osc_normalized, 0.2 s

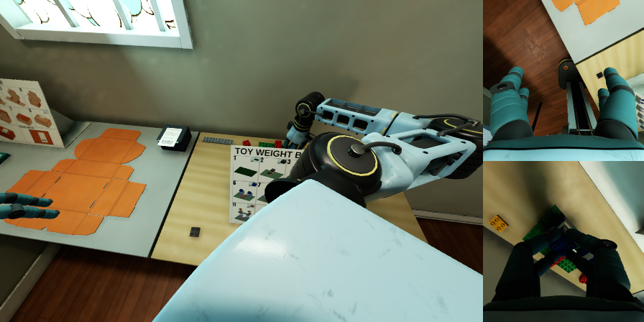R 197 -535 875, 0 -1 -100, 23 97 -1, 4, tips 20 -10 129, 19 11 129, -19 9 130, -19 -11 130. L 458 152 1099, 0 0 -100, 0 -100 0, 112, tips 19 66 131, 19 -66 131, -19 -66 131, -19 66 131. Base. Head -52 54. Camera 97 -59 1401, 36 -46 -81, -79 -62 0

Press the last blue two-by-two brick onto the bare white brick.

[-0.003, 0.005, -0.018, 0.010, -0.009, -0.014, 1.00, 0.000, 0.000, 0.000, 0.000, 0.000, 0.000, 0.000, 0.000, 0.000, 0.000, 0.000, 0.000, 0.000, 0.000, 0.000, 0.000, 0.000, 0.000, -1.00, 0.000, 0.000, 0.000, 0.000, 0.000, 0.000, 0.000, 0.000, 0.000, 0.000, 0.000, 0.000, 0.000, 0.000, 0.000, 0.000, 0.000]
